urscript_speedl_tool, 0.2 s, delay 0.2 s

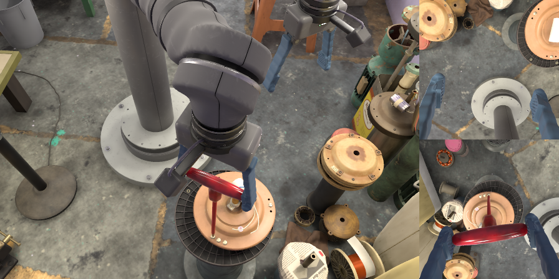R 8 486 236, -1 100 0, -90 -1 44, 103. L 183 509 504, 0 100 0, -90 0 -44, 124. Camera 1316, 0 83 55, 100 0 0

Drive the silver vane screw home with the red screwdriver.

speedl(in_tool([-0.003, -0.005, -0.007, -0.04, 0.02, -1.92]), a=5) # right
rq_move(63) # right
speedl(in_tool([0.000, 0.000, 0.000, 0.00, 0.00, 0.00]), a=5) # left
rq_move(0) # left
